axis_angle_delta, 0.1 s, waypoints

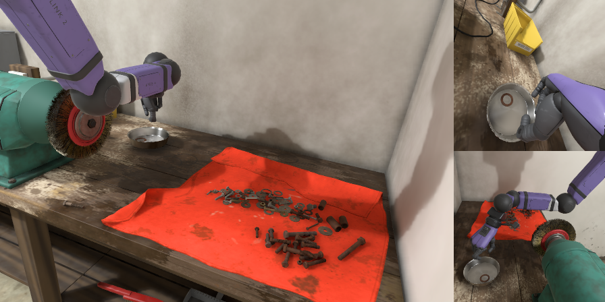R -324 473 104, 3 7 -100, -94 34 0, 21, tips 16 20 106, 16 77 105, 7 36 87, -8 32 78, -18 32 70. Base. Camera 568 -101 467, -61 68 -41, 72 69 8

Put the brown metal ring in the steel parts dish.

position: 2.9 -1.0 3.2; rotation: -0.45 0.03 -0.89 0.5; gripper: 2.4; thumb: -0.1 -0.2 0.0; index: -0.1 0.2 0.0; middle: 0.0 0.0 0.0; ring: 0.0 0.0 0.0; little: 0.0 0.0 0.0
base: 0.0 -0.1 0.0
